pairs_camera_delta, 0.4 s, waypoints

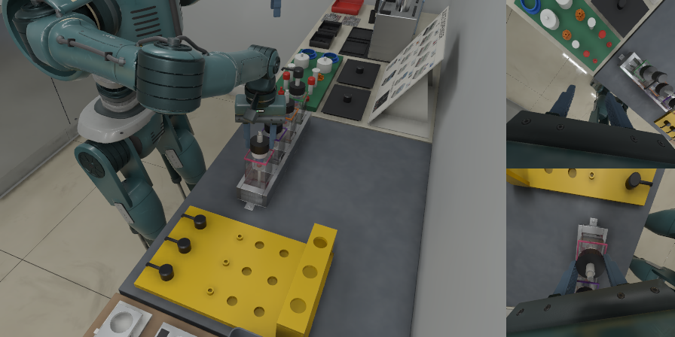R 16 -63 906, 0 74 68, -100 -2 2, 46. L 68 -487 1148, 1 73 68, 9 68 -73, 56. Base. Camera 740, 0 -73 -68

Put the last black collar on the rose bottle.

R: position x=+0 y=+3 z=+2 rotation rx=-0.1 ry=+24.8 rz=+22.6 grip=-8 | L: position x=+0 y=+0 z=+0 | base forward=+0 left=+0 turn_left=+0.0
